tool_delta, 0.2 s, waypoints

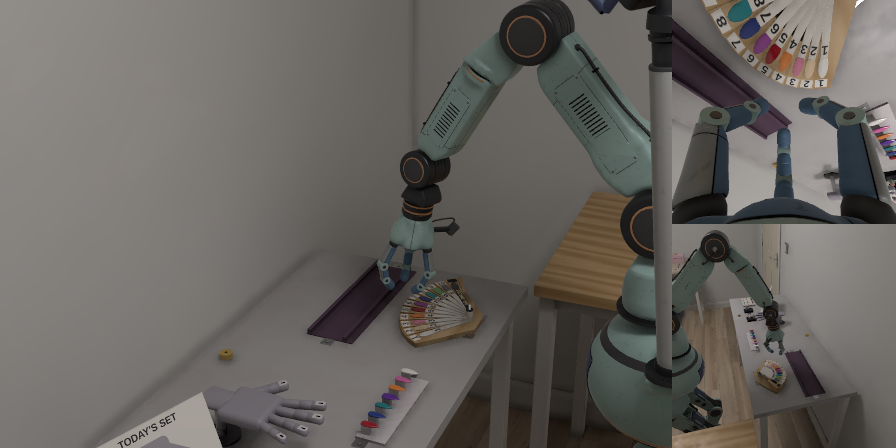R 113 862 1676, -16 99 2, -14 0 -99, 40, tips 0 -28 147, 24 14 147, -24 14 147. Base. Camera 1753, -1 40 92, 100 3 0

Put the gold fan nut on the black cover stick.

R477509494510487503501t500500500i500500500m500500500 B500500500
